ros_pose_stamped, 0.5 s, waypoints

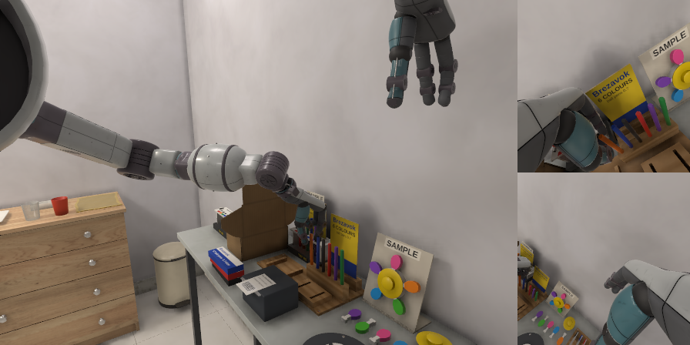R 601 -415 546, 0 0 -100, 100 0 0, 119, tips 21 -14 152, 30 130 154, 6 130 155. L 761 -59 140, 1 0 -100, -98 18 -1, 10, tips 22 -36 154, 23 -80 155, 9 -55 93. Base. Camera 77 -639 542, 63 75 -21, 76 -65 -4
right_pose: {position: {x: 0.6014, y: -0.4146, z: 0.5459}, orientation: {x: 0.707, y: 0.707, z: 0.000, w: 0.001}}
right_gripper: {position: 0.1190}
right_thumb: {thumb_x: 0.0213, thumb_y: -0.0136, thumb_z: 0.1519}
right_index: {index_x: 0.0300, index_y: 0.1296, index_z: 0.1536}
right_middle: {middle_x: 0.0057, middle_y: 0.1303, middle_z: 0.1545}
left_pose: {position: {x: 0.7614, y: -0.0589, z: 0.1401}, orientation: {x: -0.639, y: 0.769, z: -0.003, w: 0.002}}
left_gripper: {position: 0.0105}
left_thumb: {thumb_x: 0.0217, thumb_y: -0.0363, thumb_z: 0.1535}
left_index: {index_x: 0.0233, index_y: -0.0799, index_z: 0.1550}
left_middle: {middle_x: 0.0087, middle_y: -0.0545, middle_z: 0.0932}
base: {forward: 0.0000, left: 0.0000, turn_left: 0.000}

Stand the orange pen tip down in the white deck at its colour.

right_pose: {position: {x: 0.6014, y: -0.4147, z: 0.5458}, orientation: {x: 0.707, y: 0.707, z: 0.000, w: 0.001}}
left_pose: {position: {x: 0.7614, y: -0.0590, z: 0.1401}, orientation: {x: -0.639, y: 0.769, z: -0.003, w: 0.002}}
left_gripper: {position: 0.0000}
left_thumb: {thumb_x: 0.0218, thumb_y: -0.0471, thumb_z: 0.1535}
left_index: {index_x: 0.0246, index_y: -0.0695, index_z: 0.1554}
left_middle: {middle_x: 0.0087, middle_y: -0.0545, middle_z: 0.0933}
base: {forward: 0.0000, left: 0.0001, turn_left: 0.000}
